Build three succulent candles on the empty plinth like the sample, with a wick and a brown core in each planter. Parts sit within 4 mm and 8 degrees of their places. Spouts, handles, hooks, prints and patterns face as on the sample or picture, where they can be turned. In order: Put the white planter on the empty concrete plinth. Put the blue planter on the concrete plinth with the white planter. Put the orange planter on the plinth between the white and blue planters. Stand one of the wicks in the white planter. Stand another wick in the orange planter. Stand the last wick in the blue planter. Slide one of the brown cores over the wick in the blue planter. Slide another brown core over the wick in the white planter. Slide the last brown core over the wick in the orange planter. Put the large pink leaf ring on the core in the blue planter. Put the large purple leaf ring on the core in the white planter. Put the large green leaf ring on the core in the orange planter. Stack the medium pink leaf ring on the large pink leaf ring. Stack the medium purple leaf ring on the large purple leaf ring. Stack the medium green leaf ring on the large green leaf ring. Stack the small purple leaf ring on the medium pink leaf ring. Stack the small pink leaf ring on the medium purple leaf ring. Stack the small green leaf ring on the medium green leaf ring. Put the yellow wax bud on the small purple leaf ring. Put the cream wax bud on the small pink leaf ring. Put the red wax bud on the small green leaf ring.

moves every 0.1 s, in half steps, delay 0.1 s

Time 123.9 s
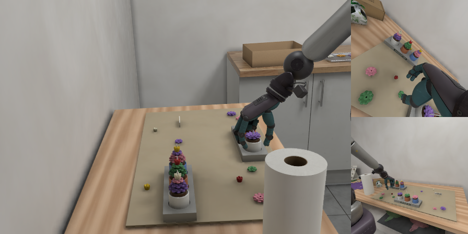C521 R547618493500600501400500495045t515516624i524577625m506577625r490540566l479539560e637503497

R494564381498504501500e507580378
R495564385498506501500e514588380
R495558402e515584398
R496550426e513568426
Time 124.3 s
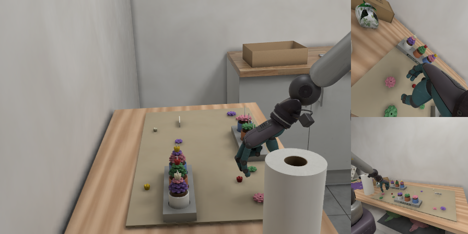C521 R546628474500600500400500498045t515516624i524577625m506577625r490540566l479539560e637515477

R500536454e506546453
R499520475e503526474
R501508489e501512487
R501504498e500506494
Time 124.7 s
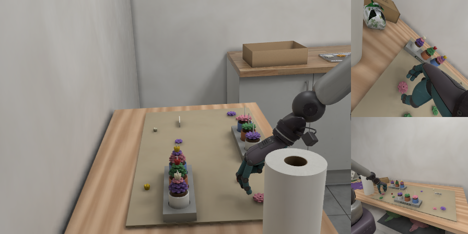C521 R545634466500600500400500499045t515516624i524577625m506577625r490540566l479539560e639524467

Re501504498
hold
hold
hold
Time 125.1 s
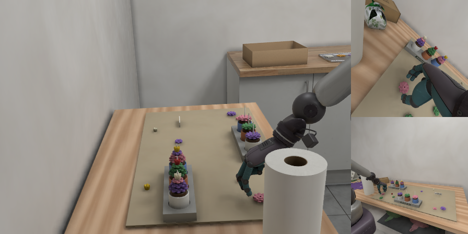C521 R545635465500600500400500499045t515516624i524577625m506577625r490540566l479539560e639525467

R502516501t500505500i500496500m500495500
R501530502
R501530502t500505500i500496500m500495500
R501518502t500504500i500496500m500495500
Rt500504500i500496500m500495500
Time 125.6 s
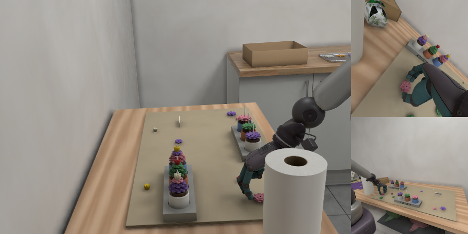C521 R545638465500600500400500499036t515521624i524573625m506572625r490540566l479539560e636525467

Rt500501500i500496500m500498500
Rt500499500i500496501m500500499
Rt500501499i500501500m500498499
Rt500507499i499500500m500496499r500500499l500500499
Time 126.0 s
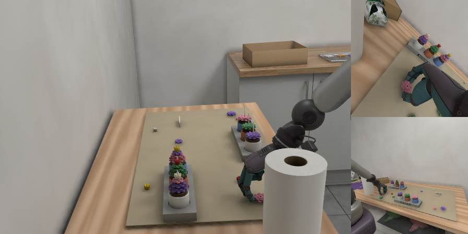C521 R545639465500600500400500499033t515521625i524569625m506570625r490540566l479539560e635525468

Rt501512498i499498499m500495499r500500497l500500497
Ri500496499m500495499
Rm500494498r500500497l501500497
Rt500510498i500496499r500500497l501501498
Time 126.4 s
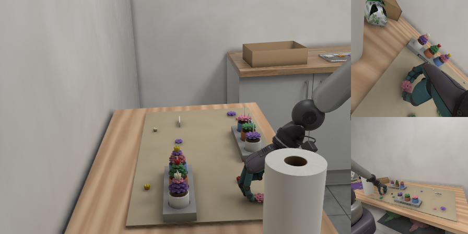C521 R545639465500600500400500499031t515523624i523570625m507569625r490540564l479539558e635525468

Rr500500497l501501498
R502488508501502502500t500511498r500500497l500500498
R503466518i499496499m499493498r500500497l500500498
R506448542500504500500l500500498
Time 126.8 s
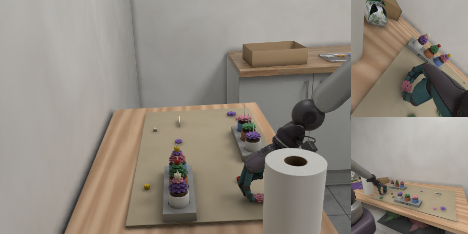C521 R545639466500600500400500499031t515523624i524569625m507569625r490540561l479540555e635525468

R508436573500508500500r500501497l500501498
R508434602500510500500
R510434618500512500500
R510434624500514500500r499501499l500501499
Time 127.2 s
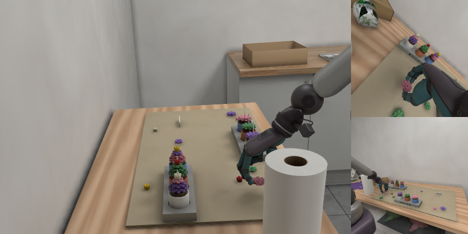C521 R546630475499600500400499502030t515523624i524569625m506569625r491541557l479541552e638519473

R510434626500514500500
R512434625500512500500
R513436627500512500500r500502499l500500499
R511436628500512500500
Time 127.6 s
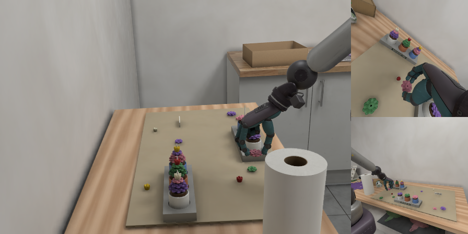C521 R547619495499600500400499510030t515523624i523569625m506569625r490542557l478542552e640509484

R510436626500514500500e519470545
R511444628499514498500e512474544
R512458632502514499500
R511476638502514499500
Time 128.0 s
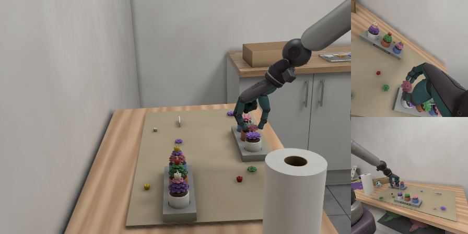C521 R548609515499600500401499517030t515523624i523569625m506569625r490543556l478542551e643503494

R510488640500514500500
R510494640500514500500
R510498640500514500500
R512498640500516500500e467492559
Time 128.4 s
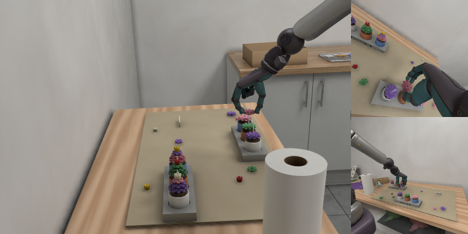C521 R550606537500600500403500524030t515523624i523569625m506569625r490543556l478542551e640499506

R511500638500516500500e463498552
R511504620500512500500e462502544
R509512591500510500500e465502537
R506514560
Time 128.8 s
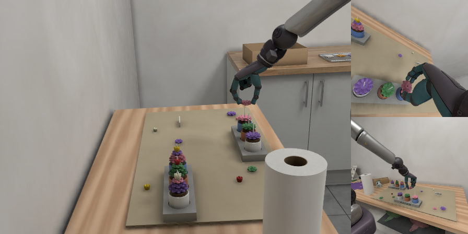C521 R551606559500600500405500532030t515523624i523569625m506569625r490543556l478542551e634498516

R505512534
R502506516502502501500
hold
hold
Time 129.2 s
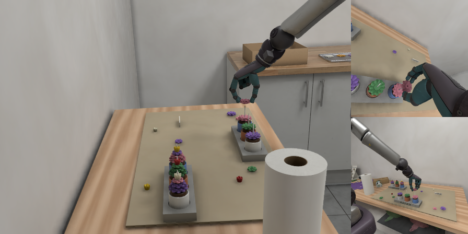C521 R552608567500600500406500535030t515523624i523569625m506569625r490543556l478542551e630498519

hold
hold
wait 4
R504508501
R504516501
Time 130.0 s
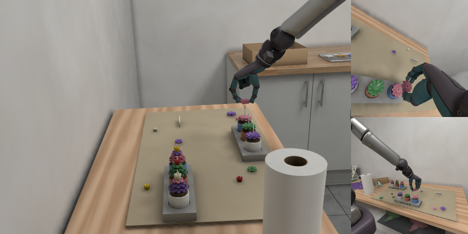C521 R552608567500600501406499535030t515523624i523569625m506569625r490543556l478542551e630498519

R504522501500498500500t499511497
R502526501
R502534501
R502544501498498501500
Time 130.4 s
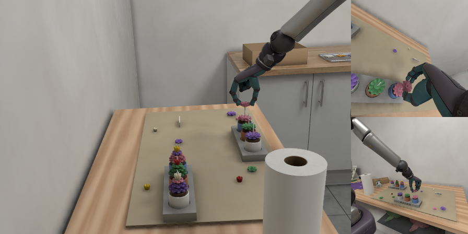C521 R552611567500600501406499535030t514523624i523569625m506569625r490543556l478542551e629498522

R502548501
R502546501500498500500t500508499i500497500m500495499
R502532499500498500500t500503500i500499500m500498500
Rt500499500i500501500m500501500
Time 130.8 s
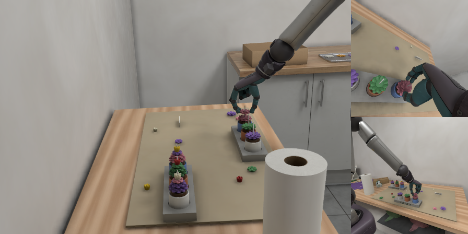C521 R552619567500600500406500534030t514523624i524569625m506569625r490543556l478542551e624500526

Rt500497500i500503500m500503500
Rt500495500i500505500m500505500
Rt501495500i500505500m500506500r500498504l500498504
R501498502t501497500i500504500l500499503
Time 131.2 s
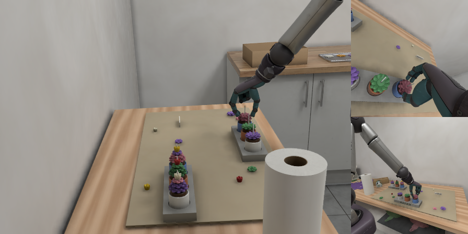C521 R552621567500600500406500533037t514520624i524572625m506572626r490543556l478542551e622500526

Rr500498507l501498506
Rr500500504l501500503
Rr500500504l500500503
Rr500500502l500500502
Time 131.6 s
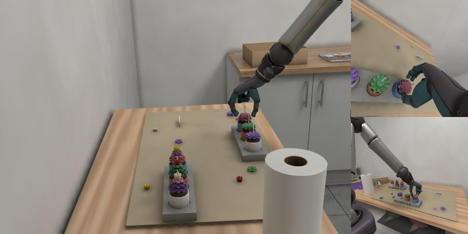C521 R552621567500600500406500533044t515517624i524576625m506577626r490541562l479540556e621500527

Rr500500502
Rr500500502
Rl501500501
Rr500499501
R502482499i500501500e512496492
R502454499e534488480
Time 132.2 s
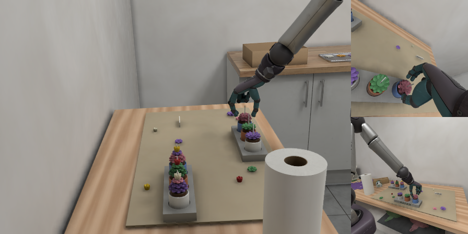C521 R552621567500600500406500533044t515517624i524576625m506577626r490540566l479540559e622500527

R501424502l500499501
R503406510500498500500
R502414531500496500500
R501446562499490498500
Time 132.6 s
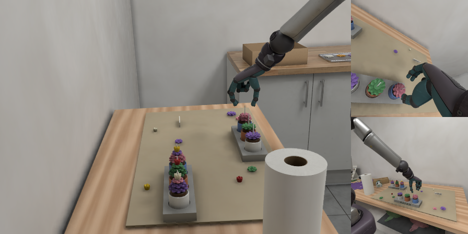C521 R551609567499600500405499532044t515517624i524577625m506577626r490540566l479539560e629498523

R497488592499484498500
R494530614499480498500
R492558621500478500500
R490574621501476502500e389554587
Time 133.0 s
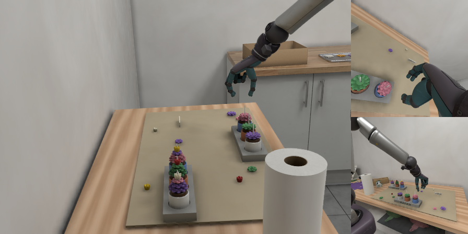C521 R550608581501600500403501524044t515517624i524577625m506577626r490540566l479539560e626499527

R490578621501476502500e391564595
R492580621501478502500e399574601
R494580620501478502500e413580605
R495580616501478502500e426586608
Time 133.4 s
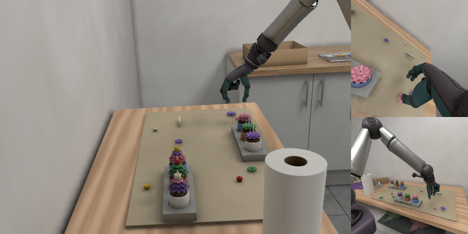C521 R548620601501600500401501511044t515517624i524577625m506577626r490540566l479539560e608508541

R496574603501480502500e443582599
R497562578501484502500
R498544552
R500526529
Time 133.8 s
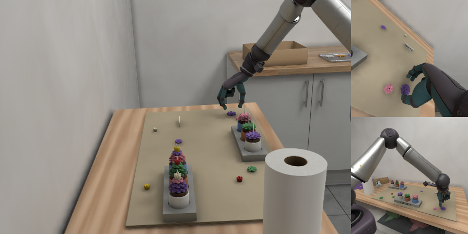C521 R547632617500600500400500500045t515517624i524577625m506577626r490540566l479539560e597521557

R500512515500498500500
R501504504
hold
hold
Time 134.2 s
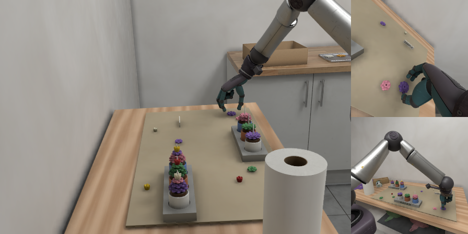C521 R547635620500600500400500499045t515517624i524577625m506577626r490540566l479539560e596525561

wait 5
R501508498
R501518498t500505500i500495500m500494500
R501524498
R500524500i500495500m500494500
R500516500t500504500i500495500m500494500
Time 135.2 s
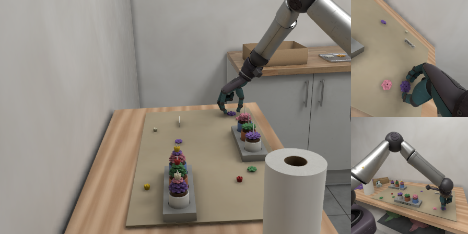C521 R547637620500600500400500499036t515521624i524572625m506571626r490540566l479539560e595526562

Ri500495500m500494500
Rt500499500i500495500m500494500
Rt500503500i500499500m500499499
Rt501509498i499499499m500498498r500501498l500501498
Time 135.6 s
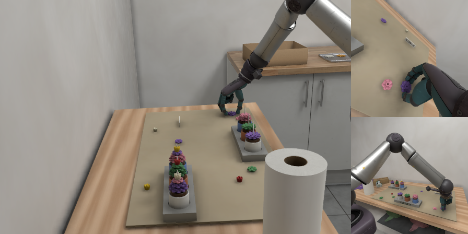C521 R547639620500600500400500499032t515520624i524568626m506566626r490540566l479539560e595527563

Rt501514497i499498499m500497498r500500497l501500497
Ri499496499r500500497l501500497
Rt501511498i500494499m500494498r500500497l501501497
Rr500500497l501500497
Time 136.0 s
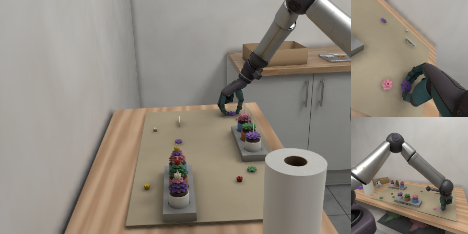C521 R547639620500600500400500499030t515523624i524570625m506568625r490540563l479539557e594527563

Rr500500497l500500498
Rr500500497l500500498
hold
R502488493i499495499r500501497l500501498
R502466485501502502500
